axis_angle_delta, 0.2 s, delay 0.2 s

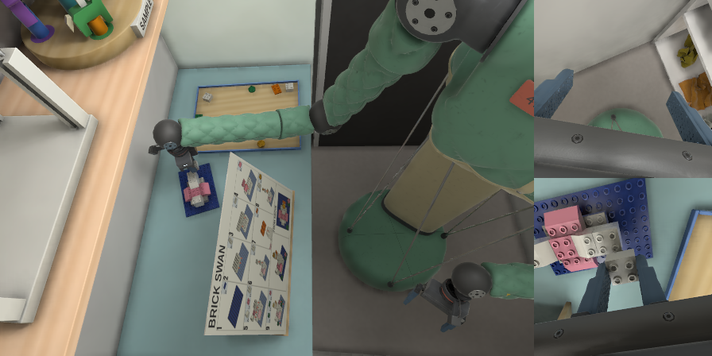R 448 -737 106, -1 0 -100, -55 -83 0, 30. L 362 144 -11, 50 0 -86, 0 -100 0, 110. Base. Camera 595 -147 1049, -26 -33 -91, -62 77 -11

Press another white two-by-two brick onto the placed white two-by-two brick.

right position: 2.7 0.0 -1.2; rotation: 0.17 -0.37 -0.91 1.1; gripper: 0.0
left position: 0.0 0.0 0.0; rotation: 0.16 -0.98 -0.10 0.1
base: 0.0 0.0 0.0
